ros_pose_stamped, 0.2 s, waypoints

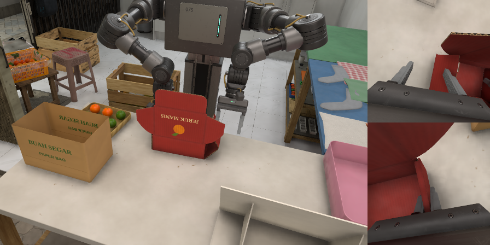R 533 -96 797, 41 0 -91, -1 -100 -1, 9. L 537 187 898, 44 -2 -90, -1 -100 1, 76. Base. Camera 1446 166 1533, -81 -14 -57, -21 98 6
right_pose: {position: {x: 0.5326, y: -0.0961, z: 0.7973}, orientation: {x: -0.978, y: 0.007, z: -0.209, w: 0.001}}
right_gripper: {position: 0.0091}
left_pose: {position: {x: 0.5367, y: 0.1874, z: 0.8981}, orientation: {x: 0.974, y: -0.003, z: 0.226, w: 0.008}}
left_gripper: {position: 0.0762}
base: {forward: 0.0000, left: 0.0000, turn_left: 0.000}

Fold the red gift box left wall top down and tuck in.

right_pose: {position: {x: 0.5347, y: -0.0956, z: 0.7919}, orientation: {x: -0.974, y: 0.008, z: -0.226, w: 0.001}}
right_gripper: {position: 0.0000}
left_pose: {position: {x: 0.5386, y: 0.1614, z: 0.8918}, orientation: {x: 0.972, y: -0.020, z: 0.223, w: 0.069}}
left_gripper: {position: 0.0764}
